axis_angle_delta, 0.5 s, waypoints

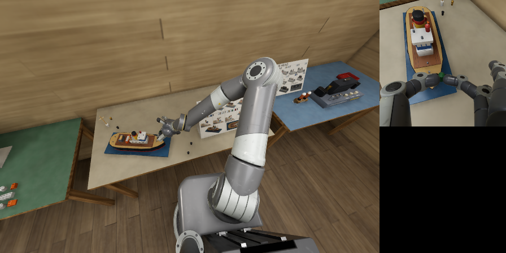R 523 288 158, 34 59 -73, 90 -43 7, 5, tips 0 -18 158, 30 103 172, 0 11 161, -30 103 173. Base. Camera 11 148 925, 57 -7 -82, -12 -99 0

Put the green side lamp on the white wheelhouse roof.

position: -1.3 8.5 2.2; rotation: 0.55 -0.37 -0.75 34.6; gripper: 0.0; thumb: 0.0 0.3 -0.2; index: 0.0 0.1 -0.1; middle: 0.0 -0.5 -0.2; ring: 0.0 0.0 0.0
